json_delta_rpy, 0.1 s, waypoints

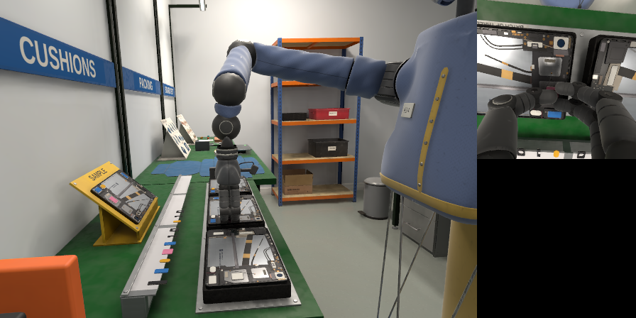R 668 -42 838, 0 0 -100, -2 100 0, 0, tips 0 -10 157, 15 7 159, -15 5 159. Base. Camera 692 769 1163, -7 -98 -18, -100 7 -3

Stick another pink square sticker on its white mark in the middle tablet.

{"arm": {"position": {"x": -0.5, "y": -0.4, "z": -4.9}, "rotation": {"roll": -0.5, "pitch": 0.3, "yaw": -0.5}, "thumb": {"thumb_x": 0.0, "thumb_y": -0.2, "thumb_z": 0.9}, "index": {"index_x": 0.0, "index_y": 0.6, "index_z": 0.3}, "middle": {"middle_x": 0.0, "middle_y": 1.0, "middle_z": 0.5}}}
